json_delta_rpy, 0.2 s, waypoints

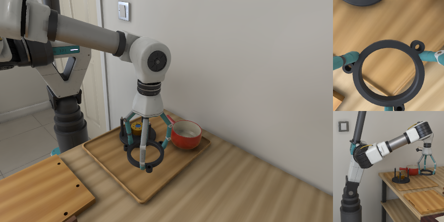R 606 47 104, 0 0 -100, 96 26 0, 107, tips 0 -58 199, 51 30 200, -54 32 199. Camera 955 -234 518, -61 61 -51, 67 74 9

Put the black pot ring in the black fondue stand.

{"arm": {"position": {"x": -49.9, "y": 28.4, "z": 33.0}, "rotation": {"roll": 0.1, "pitch": 0.0, "yaw": 11.5}, "grip": 0.53, "thumb": {"thumb_x": 0.0, "thumb_y": 18.1, "thumb_z": -0.7}, "index": {"index_x": -22.0, "index_y": -12.8, "index_z": -1.8}, "middle": {"middle_x": 23.7, "middle_y": -13.9, "middle_z": -0.8}}}
